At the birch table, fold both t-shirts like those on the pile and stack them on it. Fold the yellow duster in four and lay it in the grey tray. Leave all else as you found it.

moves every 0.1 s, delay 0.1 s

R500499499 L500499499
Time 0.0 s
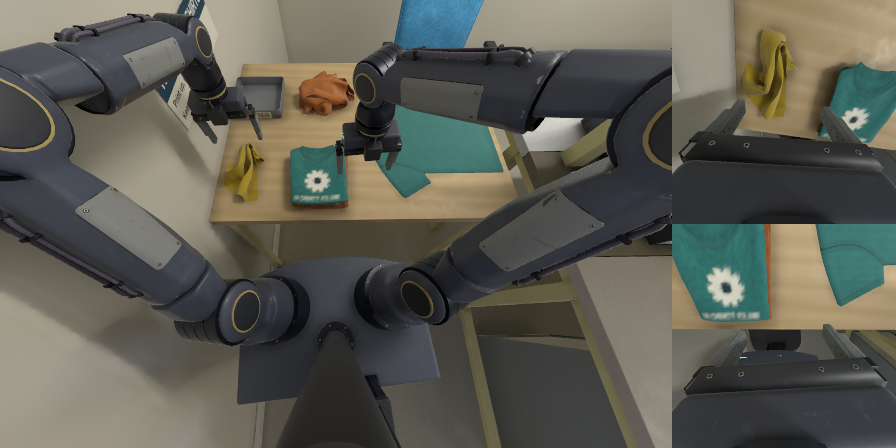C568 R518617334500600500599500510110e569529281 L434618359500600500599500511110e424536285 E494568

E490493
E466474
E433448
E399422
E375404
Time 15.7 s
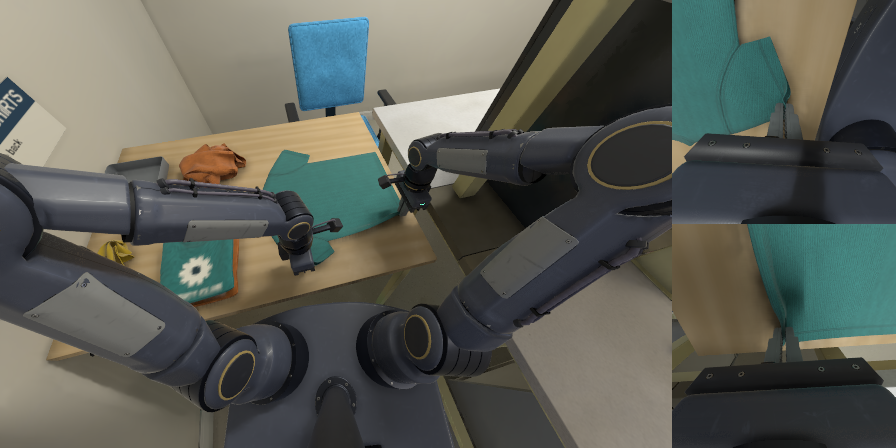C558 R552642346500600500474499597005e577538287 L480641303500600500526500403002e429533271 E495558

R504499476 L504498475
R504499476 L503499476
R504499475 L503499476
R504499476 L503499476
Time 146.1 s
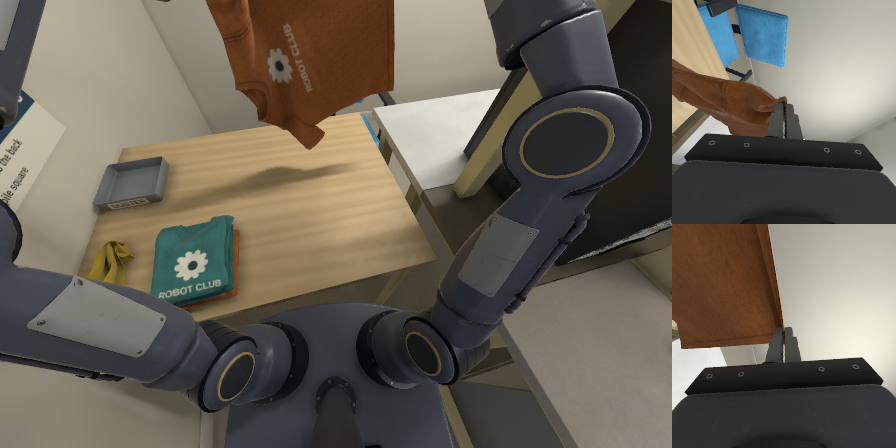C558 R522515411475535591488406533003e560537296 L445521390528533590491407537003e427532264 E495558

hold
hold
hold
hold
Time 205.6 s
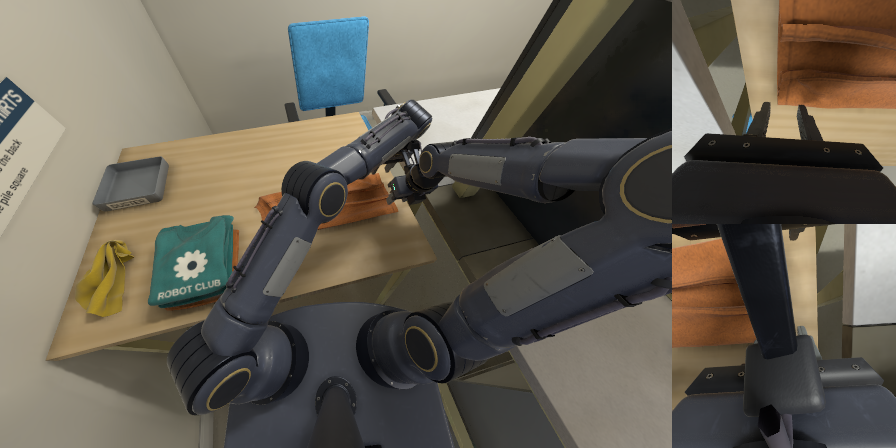C558 R546636354485594529596507526038e573533276 L537636385486595526404493474038e491576312 E495558

R498518499 L498517498
R499517499 L499517499
R499514499 L499514499
R499509499 L499510499
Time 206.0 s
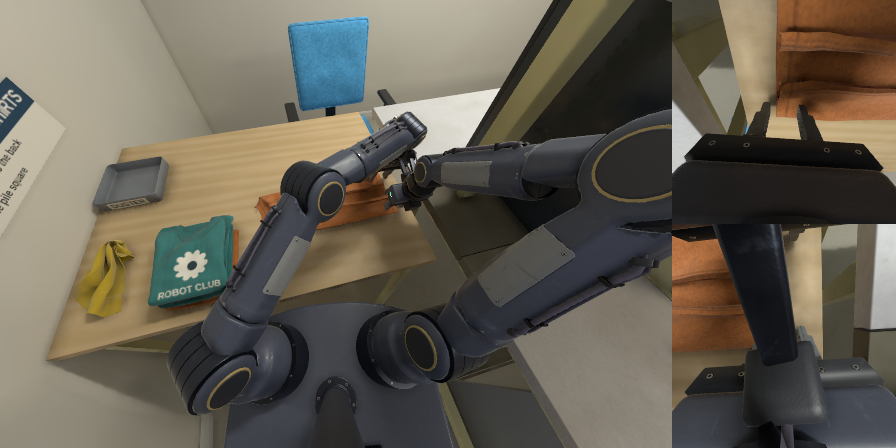C558 R545644354485594529596507526038e571534282 L536644385486595526404493474038e490577313 E495558

L499504498
hold
hold
R498501499500500500495 L498502498500500500495
R497500498500500500490 L497502498500500500490
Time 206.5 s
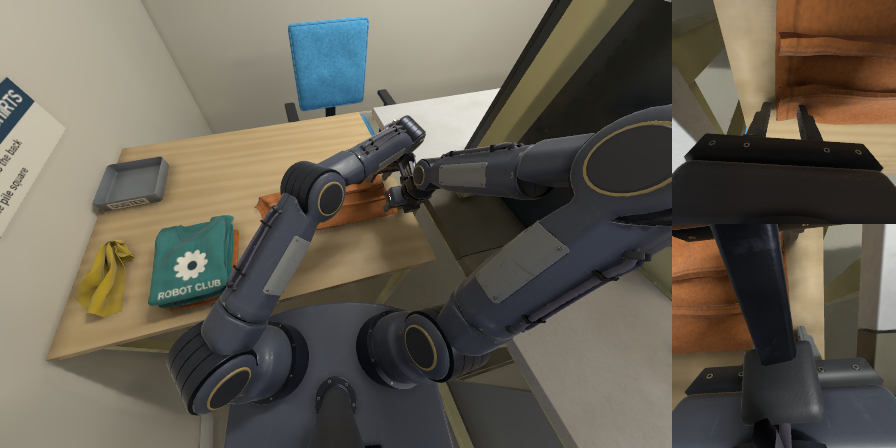C558 R545645354485594530596507526038e571534283 L536645385486595527404493474038e490577313 E495558

R496500498 L496502498
R496500498500500500485 L496502498499500500485
R496500498 L496502498
R496500498500500500480 L497502498500500499490
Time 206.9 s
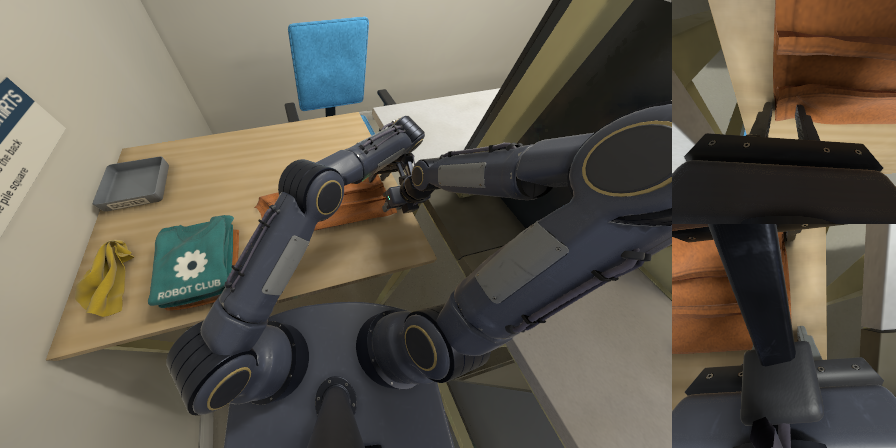C558 R545645354485594530596508526038e571534284 L535645385485595527404492474026e490576313 E495558

R496500499 L497502498
R496501499500500499490 L497503498500500500497
R497501499500500499495 L496503498
R497501498500500499491 L496503498500500500493
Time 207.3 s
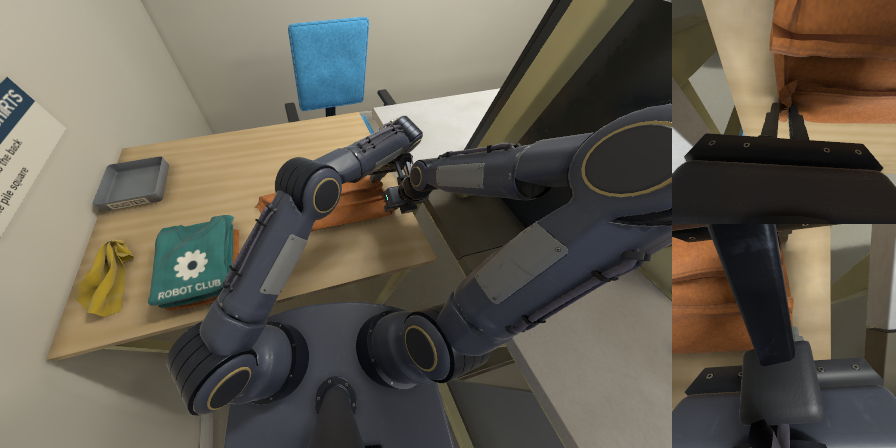C558 R543645354485594530596508526017e570534284 L534645385486595527404493474013e489575313 E495558

R496501498500500500493 L495503498499500500493
R495501498 L494503498
R495501498
L496503498500500500500
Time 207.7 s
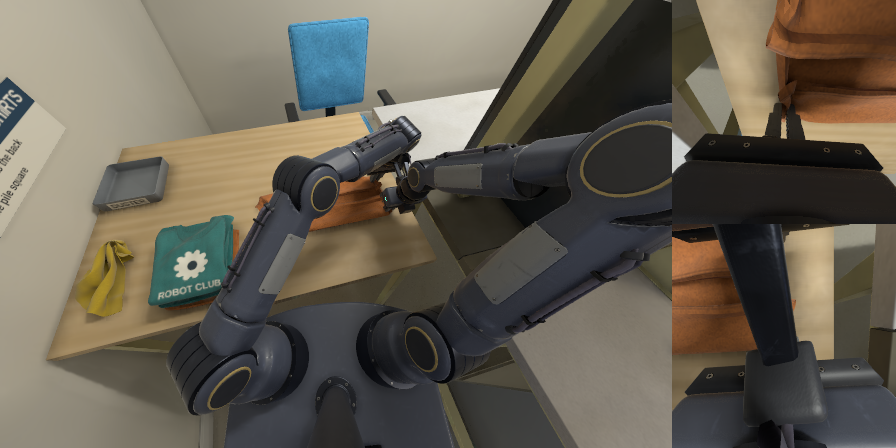C558 R542645353485594530596508526006e570534284 L533645384486595526404493474007e488574313 E495558

hold
R499501498500500499490
hold
hold
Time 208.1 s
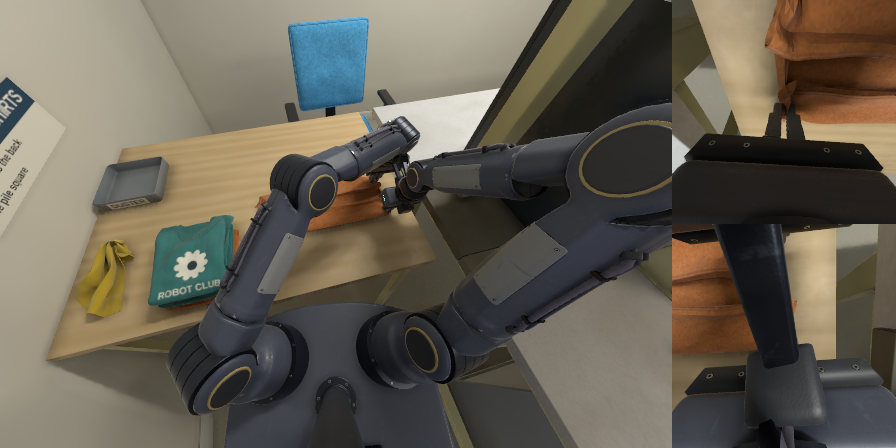C558 R541645353485594530596507526004e569534283 L532644384486595527404493474007e487573313 E495558

hold
R499496498 L498497499
R499490498 L497491499
R498485498 L497485499
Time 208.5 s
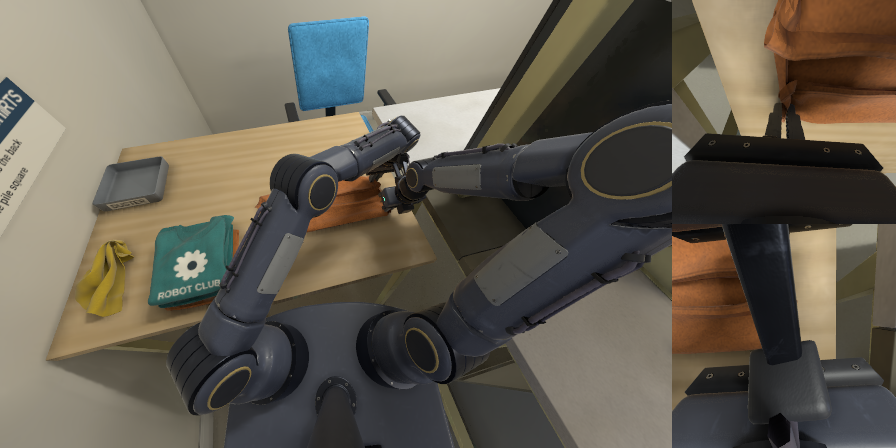C558 R541643353485594530596507526004e570534282 L532643384485595526404492474006e487572313 E495558

R498482498 L497482499
R497481498 L497481498500500500490
R496480499 L496480498
R494479498 L494479497
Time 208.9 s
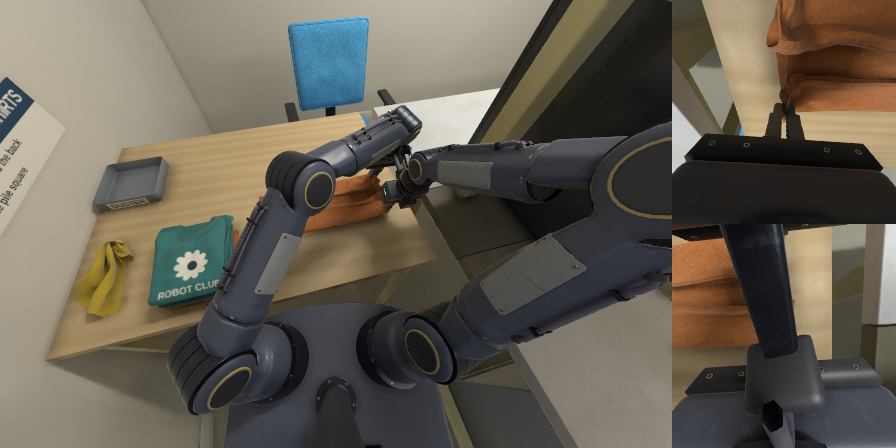C558 R541637353485594530596507526004e571533278 L531637383485595526404492474006e486570312 E495558

R492478497 L492478497
R491478497 L491478497
R489478497 L490478497500500499500
R487477496500500498500 L487477496500500497500
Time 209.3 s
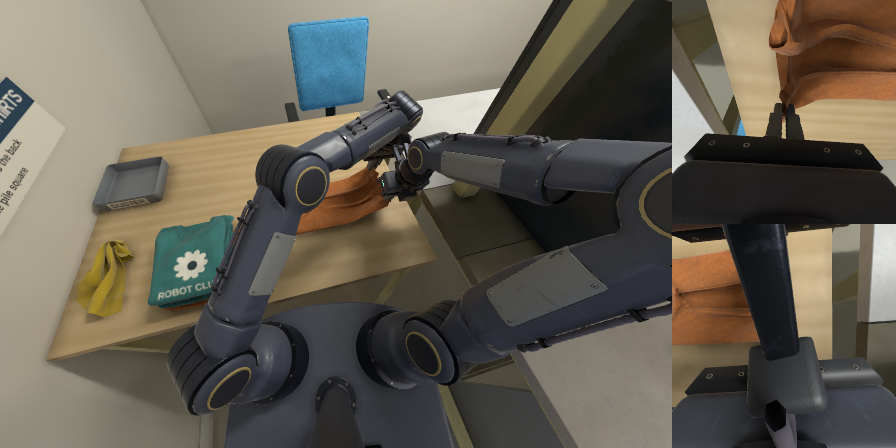C558 R538628352485594530596507526004e572532273 L528628383485595526404492474005e484566310 E495558

R485477495501500497500 L485476495501500496500
R483477495501500496500 L483476495501500496500
R481477495501500496500 L481476495500500496500
R479478494501500495500 L479478494500500495500
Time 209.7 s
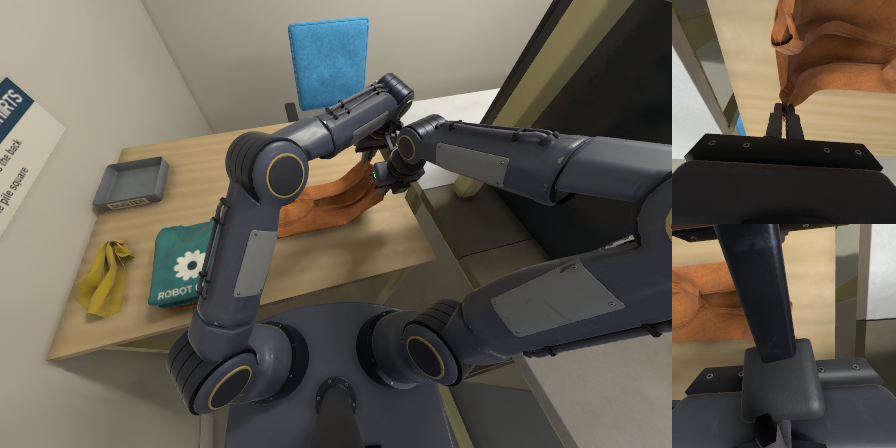C558 R532618350489595531597503526004e573532270 L522619381490596527403498474005e476558308 E495558

R477479493501500495500 L477479493500500495500
R475480492501500495500 L475480493500500495500
R473482492501500495500 L473481492500500495500
R471484492501500495500 L470483492500500495500
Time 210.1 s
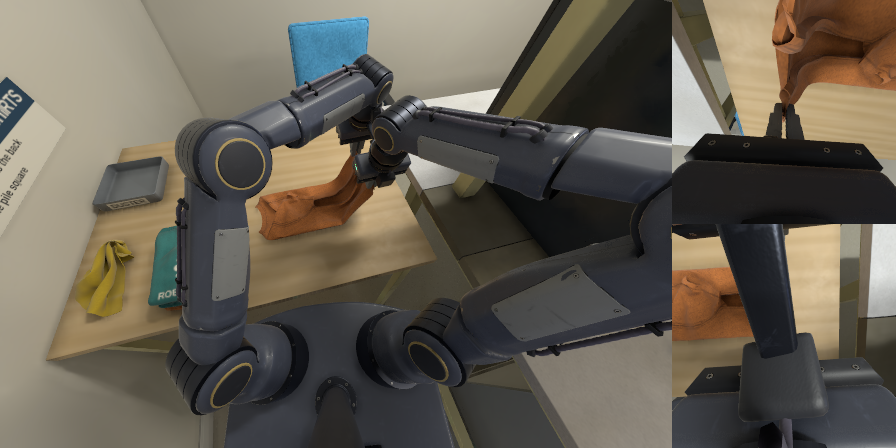C558 R521609347496595532597495526004e570531270 L511610378498596527403505474005e462548302 E495558

R470485492502500495500 L469484491500500495500
R468487491502500495500 L469486491501501495500
R467489490501500495500 L467488490501501495500
R465492490501500495500 L465491490500500494500
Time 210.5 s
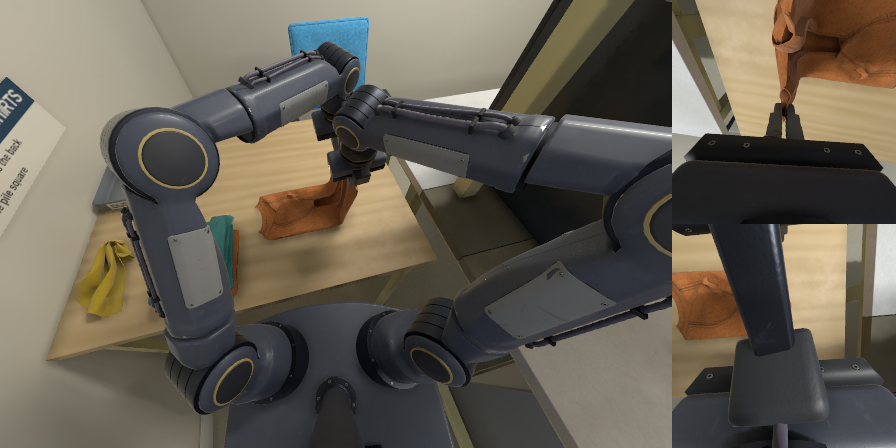C558 R510604345502594534596488525004e566530273 L500604375504596528404511475005e452543298 E495558

R466494490501500495500 L465494491500500494500
R466497490502499495500 L467497490500500495500
R466499490502499495500 L466499490500500495500
R467503491501500495500 L467502490500500495500
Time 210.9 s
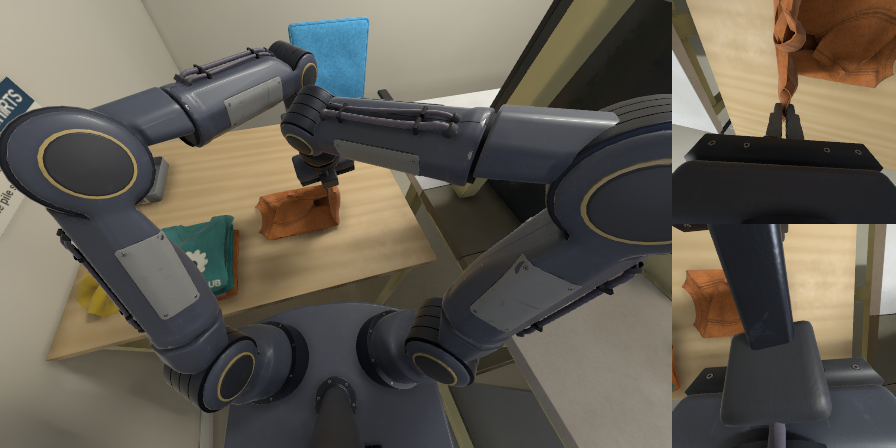C558 R494602340510593537595480526004e553530279 L485603371512595528405520475005e436538288 E495558

R466505490501500495500 L466504491500500495500
R468507491502500495500 L468506491500501495500
R469509491502500495500 L469509491500501494500
R472511492501500495500 L472511491501500495500
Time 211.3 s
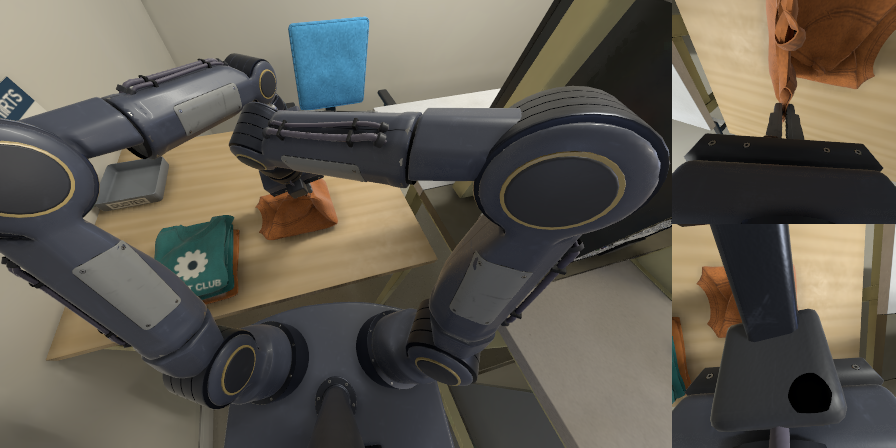C558 R482605337516591538593474525004e543531282 L473605368519594528406526476005e429537282 E495558

R474513492501500495500 L473513492501500495500
R475515492501500495500 L475514492500500495500
R477516493501500496500 L477515493500500495500
R480517494502500496500 L479517494500500496500
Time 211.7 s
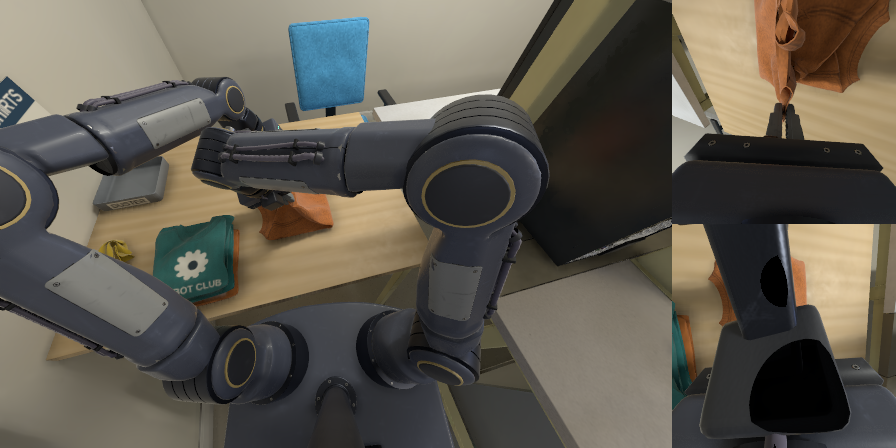C558 R470612334523589539591466524004e526535285 L461612364527592529409534476005e421537276 E495558

R482517494502500496500 L482517494500500496500
R484518495501500496500 L485518495500500496500
R486518495501500496500 L486518495501500496500
R489519496501500496500 L488519496501500496500
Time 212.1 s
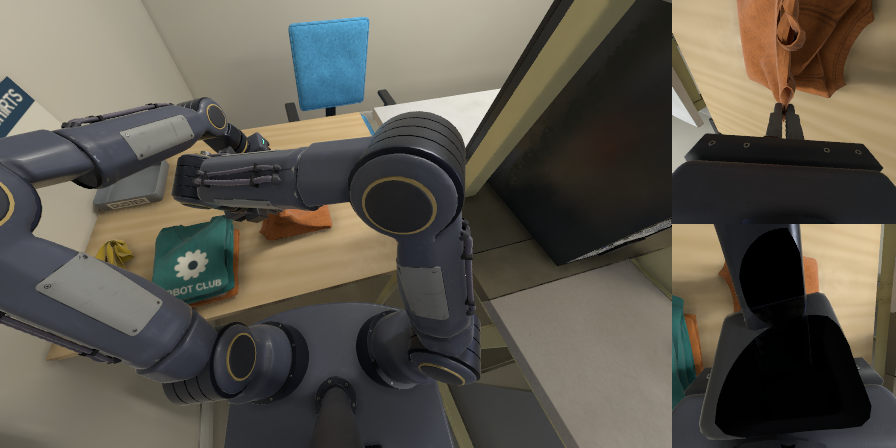C558 R463618332527587541589461524004e518539285 L454618363531590529411538476005e418538275 E495558

R490519496501499497500 L489518496501500496500
R492518497501499497500 L492518497500501496500
R493517497501500497500 L494517497500501496500
R495516498501500497500 L496517498500500497500
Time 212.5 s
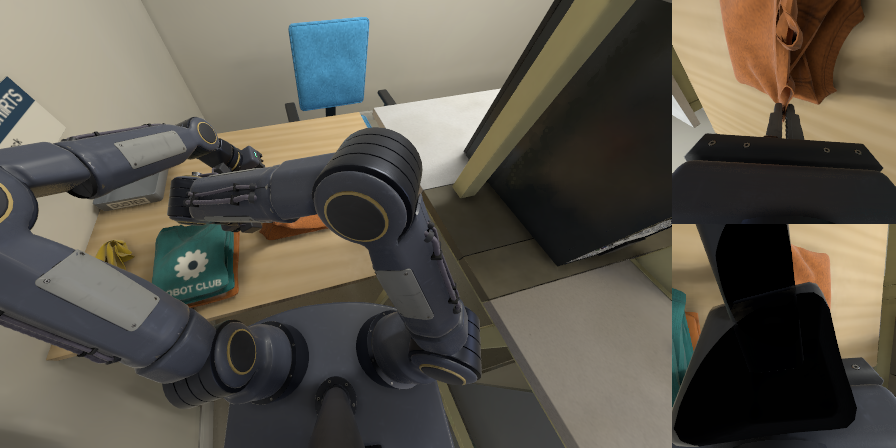C558 R459626331532585542587456524004e510543286 L450626362537588529413544477005e415540275 E495558

R497516498501500497500 L496516498500500497500
R498515498501500497500 L498515498500500497500e487509506
R499515498501500497500 L498514498501500497500e484511505
R499514498 L499513499501500497500e485510505
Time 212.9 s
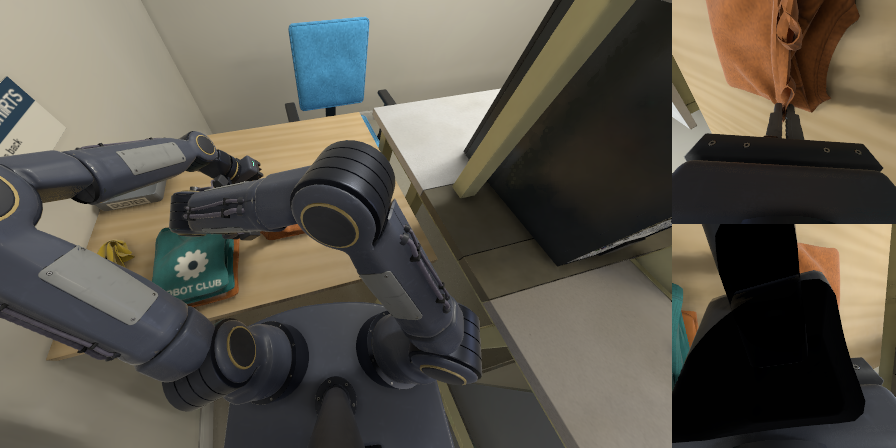C558 R457633331535583543585452523004e504547286 L448633361541587529415548477005e411542277 E495558

R500511499500500498500 L500511500e490509505
R501506499 L501506499500500499500e494506504
L501502499
hold
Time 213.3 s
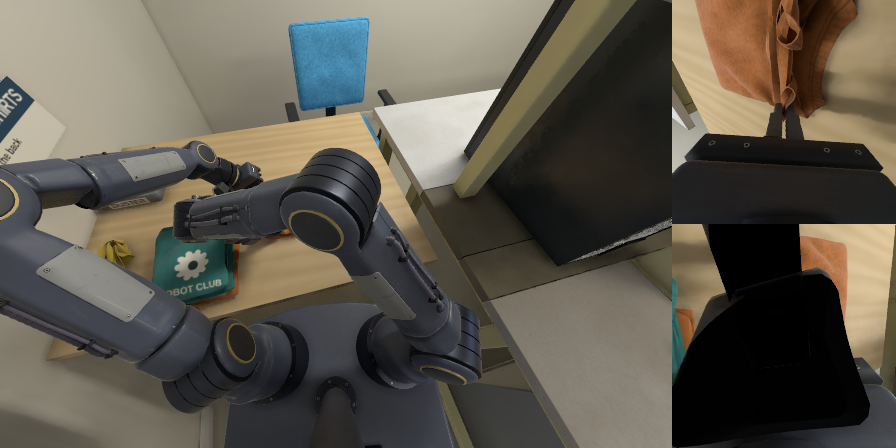C558 R457637330537582543584450523004e501550286 L448637361543585530416550477005e407546279 E495558

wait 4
R502500500 L502499500
hold
hold
hold
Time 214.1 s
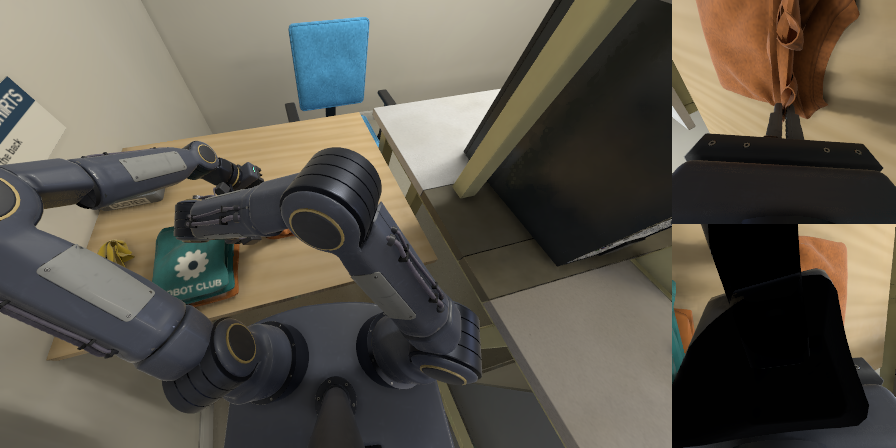C558 R457637331537582543584450523004e501550287 L448637361543585530416550477005e407546279 E495558

R498498498500500501500 L498498498500500501500
R495498497500500502500 L495498498
R494498497500500502500 L494498497499500502500e496501497
R494498497500500502510 L494498498499500503510e495502498
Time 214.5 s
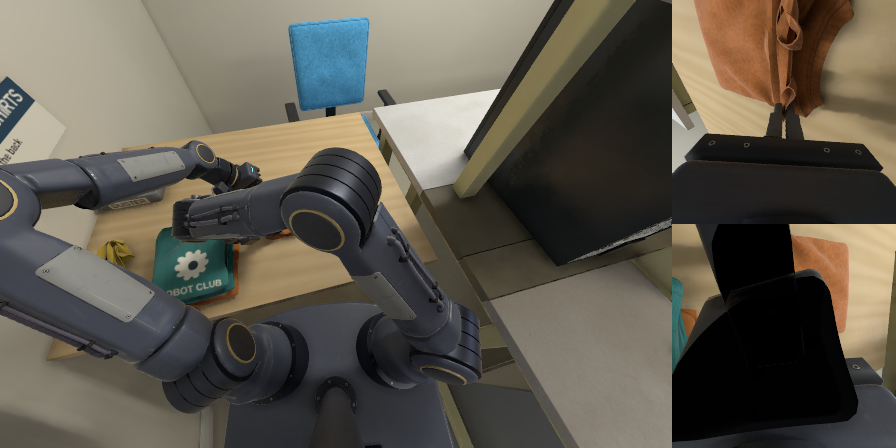C558 R456637330536583543585452523004e501549286 L446637361542586529416549477005e407546279 E495558

R497499498499500502506 L496498498499500503505e497501499
R500499499499500503513 L499499499500500502513e499501500
L501499500500500502500e501500501
R501499499500500502500 L501499499500500503500e502500501
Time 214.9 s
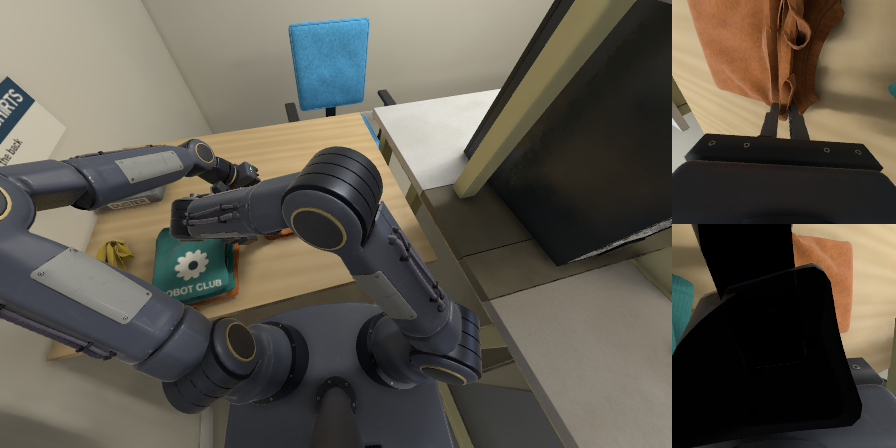C558 R454637330533585542586455523014e501549287 L445637360539588528414546477014e406546278 E495558

R499499498 L500498499
R498498498500500501500 L499498499
R496497498500500501500 L497497498500500501500
R495496498500500502500 L494496497499500502500
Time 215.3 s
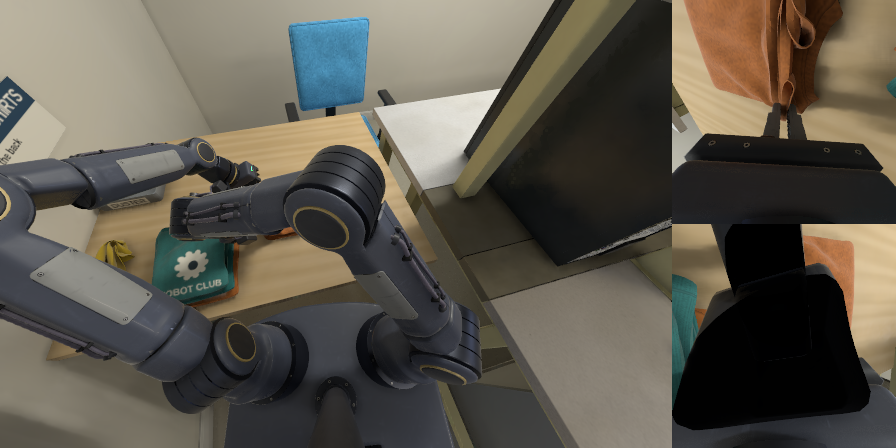C558 R453636330531585542587456523017e502549286 L444636360537589528413543477014e406546278 E495558

R492494497499500503500 L491493496499500502500
R488491496499500503500 L488491496499500502500
R485487495499500503500 L485487495499500503500
R484483494499500504505 L484483495499500505504
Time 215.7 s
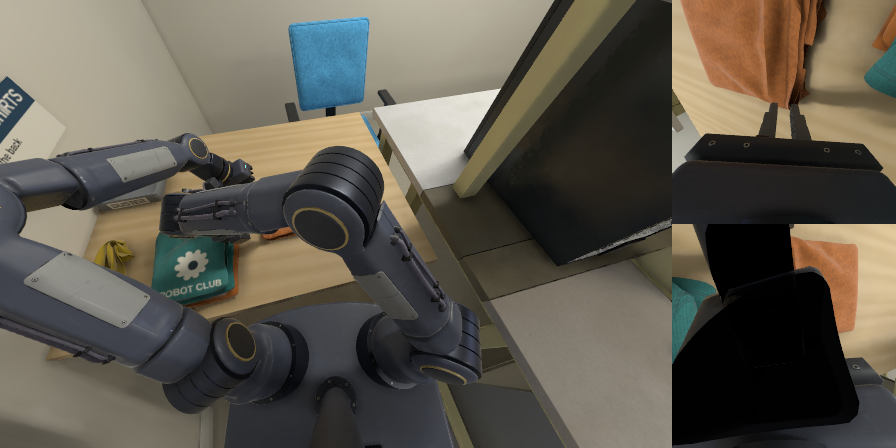C558 R449634328529587541588460524017e501549286 L440634359534590527412541476018e406545276 E495558

R485477495499500506500 L484477495499500506500
R487474496499500507500 L487474496498500506500
R492481497 L493482497499500504500
L498493499500500502500
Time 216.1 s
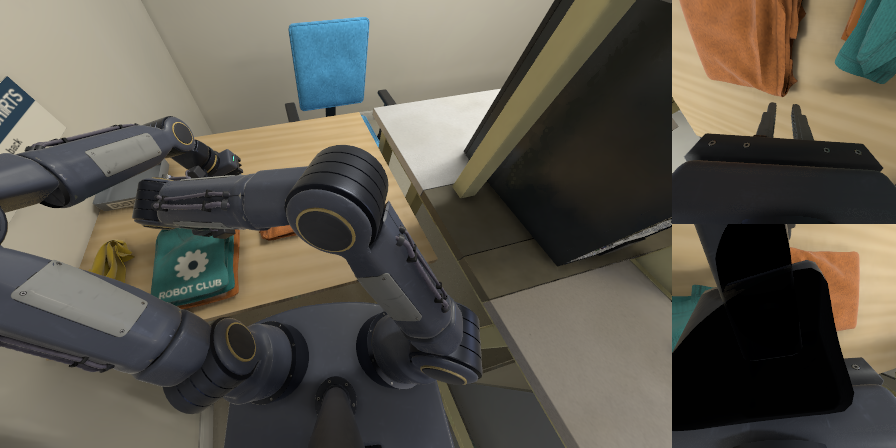C558 R443625327522589540591467524022e502548285 L434625358527593525409533475022e409541271 E495558

hold
L501499499
hold
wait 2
R508498501499500502503 L509498502499500502503
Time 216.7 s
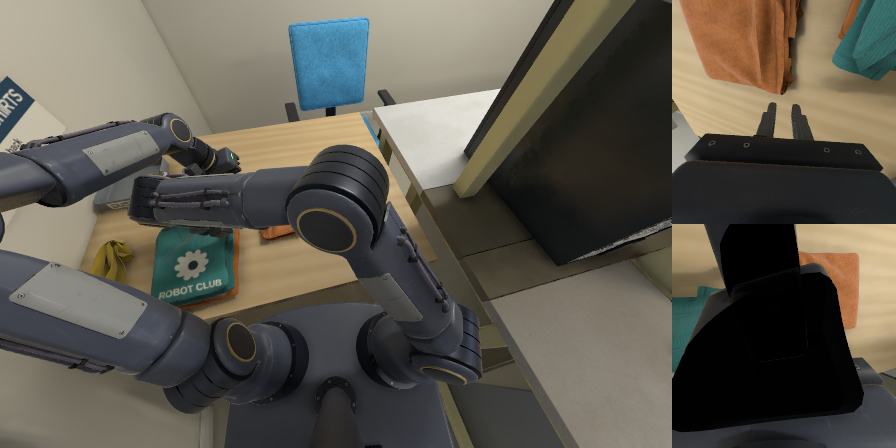C558 R443624327521589540591467524022e503547285 L434624357526593525409533475022e409541270 E495558

R517496503498500505508 L518496504497500505509
R527495506497500508500 L528495507495501507500
R532495507497500509514 L533495508494501509511
R535496508497500510500 L536497508494501509500
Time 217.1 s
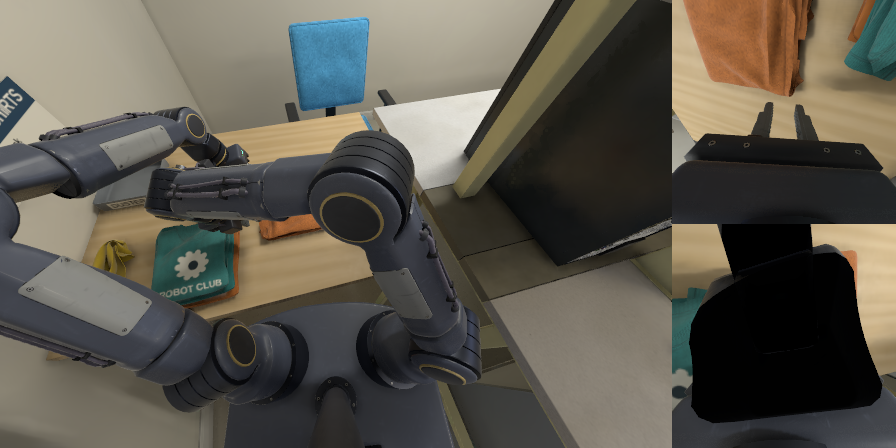C558 R449623328516591537593474525030e511543286 L440623359521595521407527475031e411541274 E495558

R536497508497500511505 L537497509494501510505
R535498507496500510500 L536498509494501510500
R535499508496501510500 L537499509494500510500
R535502508496501510500 L536502509495500510500
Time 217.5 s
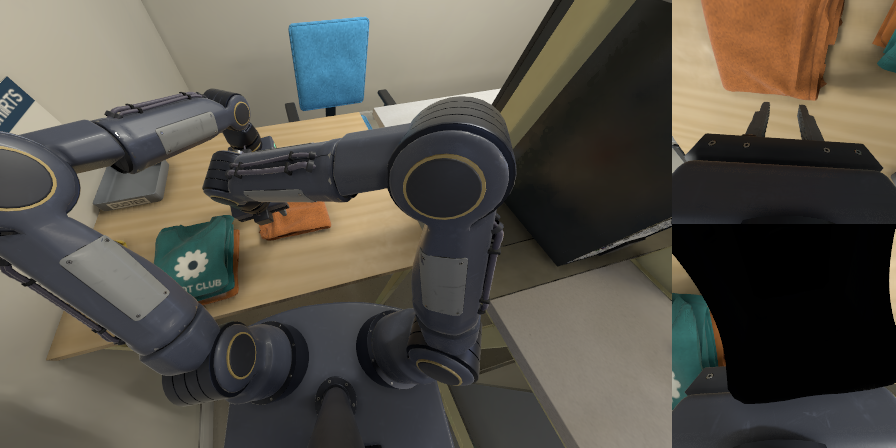C558 R463622332502594533596489526041e529536287 L454622363508599512404511474040e419543287 E495558

R537505508496500511503 L536505509494500510504
R536508508496500510500 L535508508494500510500
R535511508496500510500 L535511508494500510500
R532513507496500510500 L533514508495500509500
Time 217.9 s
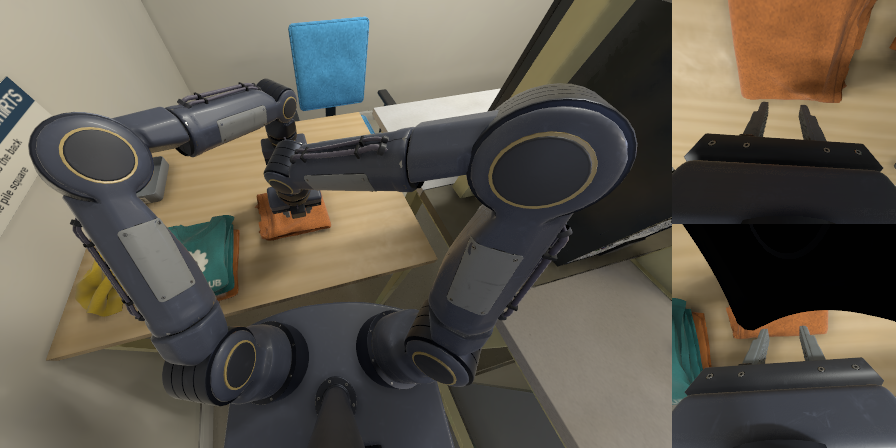C558 R479625336487595527596506526044e549533287 L470625367492600502404493474044e435550304 E495558

R531514507496500509500 L531515508495500509500
R525513506497500507500 L525513506496500507500
R518510504498500505503 L517509503497500505503
R508504501499500503500 L507505501
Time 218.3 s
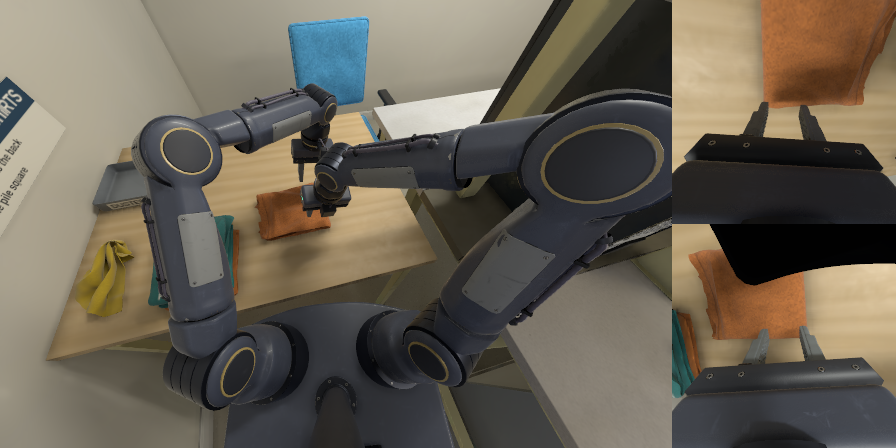C558 R490631339475594522595519525044e558533287 L482631371481598495405480475044e447557312 E495558

R503501499
hold
hold
L500499499
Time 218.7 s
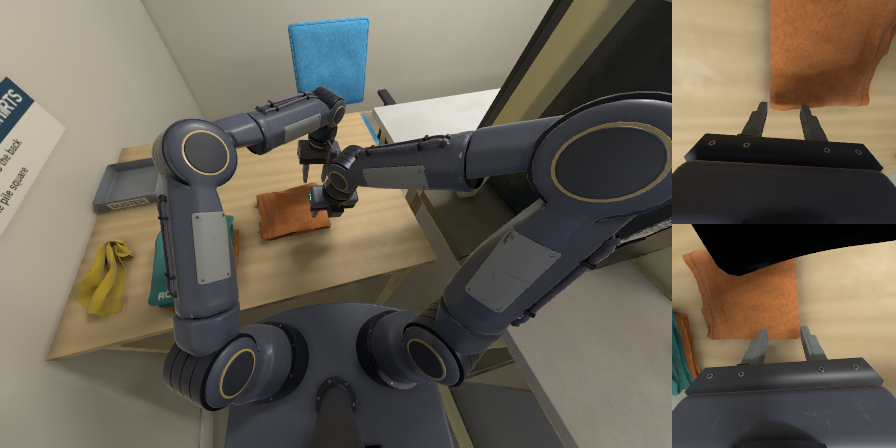C558 R492631339473594521594521525047e560533287 L483632371480598495406479475047e448558313 E495558

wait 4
R499500499 L499499499
hold
hold
hold
R500504500 L499504499
R501509500 L499510499
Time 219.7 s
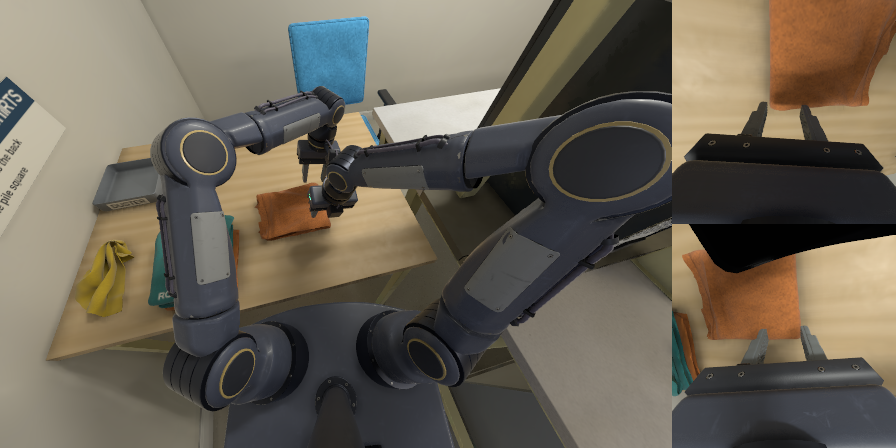C558 R491632339473594521594521525047e559533287 L483632371480598495405479475047e448558313 E495558

R502514500 L500516499
R503517499 L500518499
R502519499 L500520499
R501520499 L500520499
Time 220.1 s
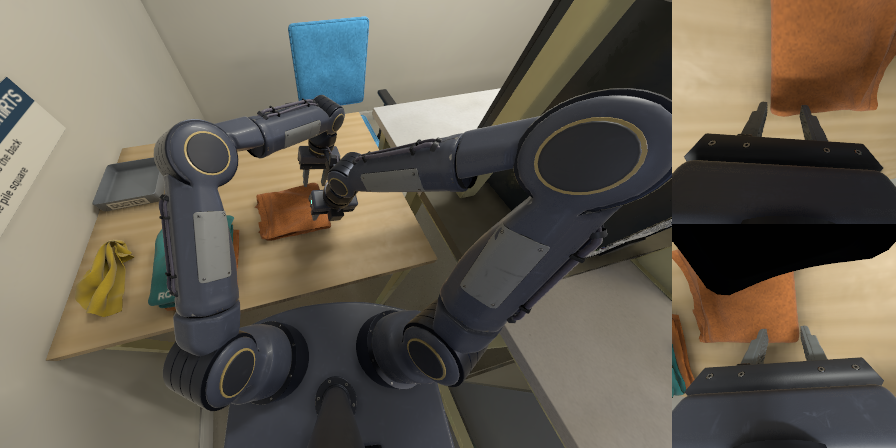C558 R492637339473594521594521525047e558534290 L483637371480598495406479475047e448559314 E495558

R500516499 L500516499
R500510499 L500511499
R500504499
hold
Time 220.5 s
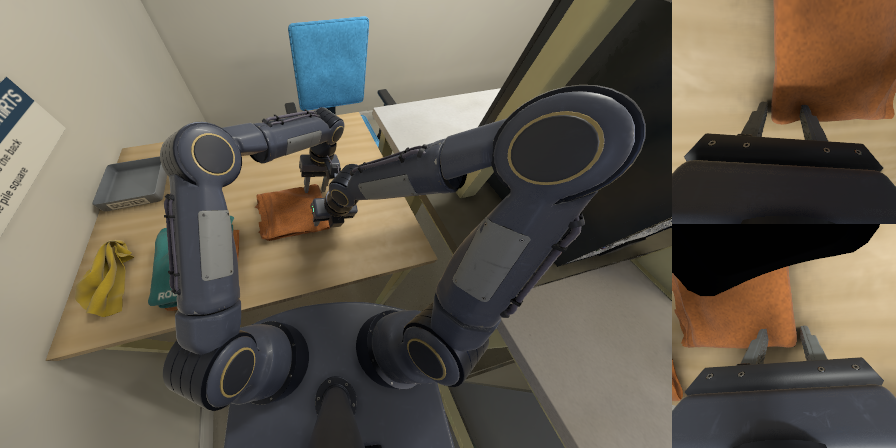C558 R492644339473594521594521525047e555535293 L483644371480598495405479475047e448561316 E495558

hold
R498501499500500500493 L498502499500500500493
R497501499500500500487 L497502498500500500487
R496501498 L495502498
R495501498500500500481 L494502498499500501481
